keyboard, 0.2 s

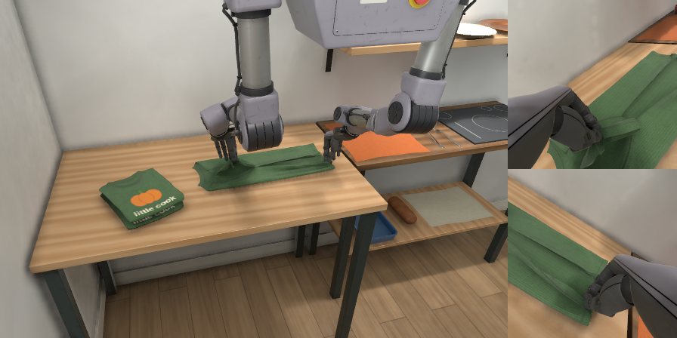R 276 717 1178, -15 98 -9, -34 4 94, 0, tips 13 41 125, 21 50 126, 5 54 126, -11 47 122, -28 49 109. L -66 680 1120, 19 98 -4, 3 -5 -100, 0, tips 15 -38 124, 21 -51 126, 5 -49 124, -11 -47 122, -28 -48 109. Base. Camera 756, 0 55 84, 100 -1 0

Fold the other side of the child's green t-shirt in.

R> a1 f3 w5 L> a3 f11 w9
